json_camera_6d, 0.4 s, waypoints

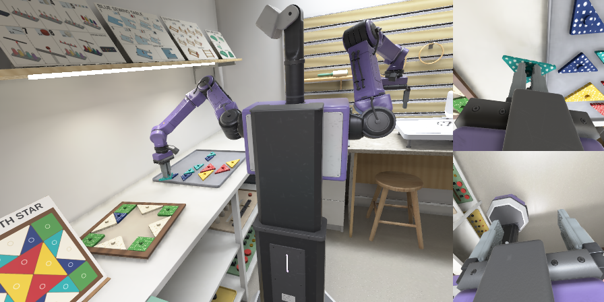R 730 -201 1113, 11 94 32, 91 4 -41, 94. L -306 118 1287, 11 94 32, 61 -32 72, 13. Base. Camera 564, -11 -94 -32
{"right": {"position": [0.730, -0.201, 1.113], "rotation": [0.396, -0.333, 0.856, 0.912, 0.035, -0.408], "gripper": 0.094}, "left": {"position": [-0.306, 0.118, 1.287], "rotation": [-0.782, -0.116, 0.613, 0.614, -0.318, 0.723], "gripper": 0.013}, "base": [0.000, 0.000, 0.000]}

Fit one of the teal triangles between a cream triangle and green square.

{"right": {"position": [0.730, -0.201, 1.113], "rotation": [0.396, -0.333, 0.856, 0.912, 0.035, -0.408], "gripper": 0.094}, "left": {"position": [-0.381, 0.177, 1.138], "rotation": [-0.682, -0.162, 0.713, 0.723, -0.292, 0.626], "gripper": 0.000}, "base": [0.000, 0.000, 0.000]}
